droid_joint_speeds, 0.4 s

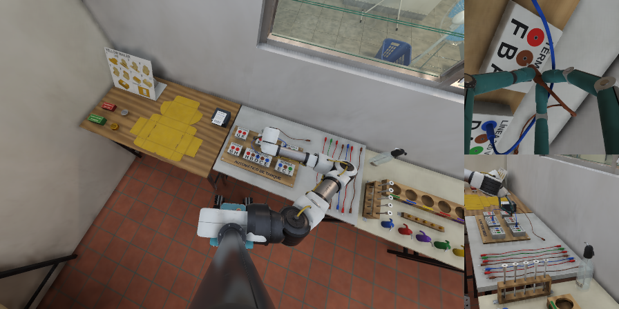R joints 66 52 -88 125 40 -85 95, 576 -201 112, 44 -11 -89, 85 -28 45, 7, tips 0 -15 200, 6 3 200, -7 4 200. Torso joints 410. Base. Camera 43 -4 1107, 36 3 -93, 8 -100 0

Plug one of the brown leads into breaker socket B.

[-0.03, 0.00, -0.01, 0.00, -0.05, 0.02, 0.02, 1.00, 0.000, 0.000, 0.000, 0.000, 0.000, 0.000, 0.000, 0.000, 0.000, 0.000, 0.000, 0.000, 0.000]
